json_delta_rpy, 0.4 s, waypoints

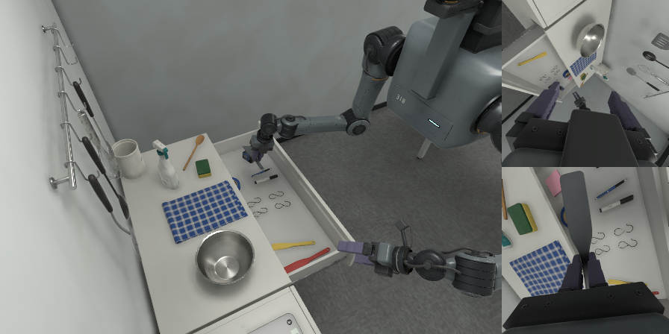R 431 -424 307, 21 -14 -97, -94 23 -24, 15. L 445 217 517, 47 -70 -54, 58 -21 78, 94. Base. Camera 868 496 1346, -27 -62 -73, -90 43 -2

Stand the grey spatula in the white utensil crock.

{"right": {"position": {"x": 45.2, "y": -71.1, "z": 79.8}, "rotation": {"roll": 10.1, "pitch": -9.7, "yaw": -22.6}, "grip": 0.00}, "left": {"position": {"x": -0.1, "y": 0.0, "z": 0.0}}}
